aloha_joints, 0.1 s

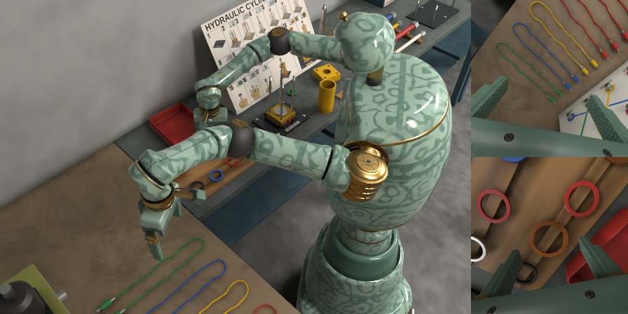R joints 97 15 -107 69 -110 87 103, 568 -92 62, -1 1 -100, 97 24 -1, 80. L joints 109 -3 67 74 21 153 41, 478 496 348, 0 0 -100, 0 100 0, 110. Torso joints 307. Base. Camera 135 1055 1271, 20 -65 -73, -97 -26 -4
[1.898, -0.049, 1.178, 1.288, 0.368, 2.675, 0.722, 1.00, 1.688, 0.270, -1.859, 1.203, -1.919, 1.526, 1.798, 0.72, 0.307, 0.000, 0.000, 0.000]

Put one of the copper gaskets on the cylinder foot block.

[1.898, -0.050, 1.179, 1.288, 0.366, 2.675, 0.722, 1.00, 1.675, 0.257, -1.858, 1.182, -1.922, 1.522, 1.820, 0.72, 0.308, 0.000, 0.000, 0.000]
